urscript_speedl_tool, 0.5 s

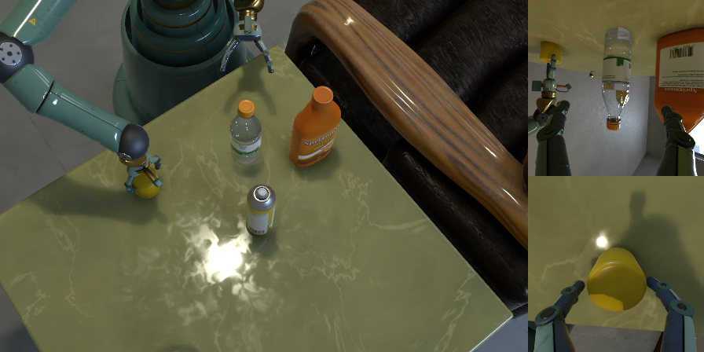R -209 1225 501, 0 100 0, -69 0 -73, 59, tips 0 -36 97, 0 34 98. L 0 1125 706, -1 37 -93, 100 0 -1, 83, tips 0 50 96, 0 -50 97. Camera 1272, 3 92 38, 100 -3 0

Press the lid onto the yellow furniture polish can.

speedl(in_tool([0.001, 0.000, 0.014, 0.00, 0.00, 0.00]), a=5) # right
rq_move(79) # right
set_thumb([0.000, 0.014, 0.000]) # right
set_index([0.000, -0.011, 0.001]) # right
speedl(in_tool([0.000, 0.000, 0.000, 0.00, 0.00, 0.00]), a=5) # left
rq_move(0) # left
set_thumb([0.000, 0.000, 0.000]) # left
set_index([0.000, 0.000, 0.000]) # left
